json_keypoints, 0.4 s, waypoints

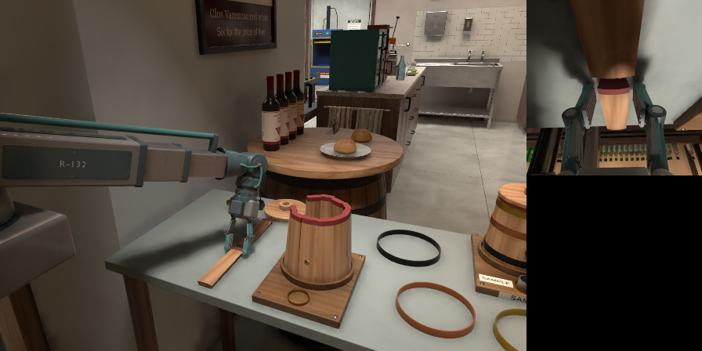R 506 -269 22, -42 0 -91, 0 -100 0, 44. Base. Camera -225 -718 557, 84 42 -36, 44 -90 -2
{"arm": {"points": [556.6, -268.9, 130.2, 505.7, -236.8, 21.4, 505.5, -301.3, 21.6]}, "base": [0.0, 0.0, 0.000]}

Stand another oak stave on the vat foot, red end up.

{"arm": {"points": [556.5, -269.0, 130.4, 505.7, -241.9, 21.6, 505.5, -296.3, 21.8]}, "base": [0.0, 0.4, 0.000]}
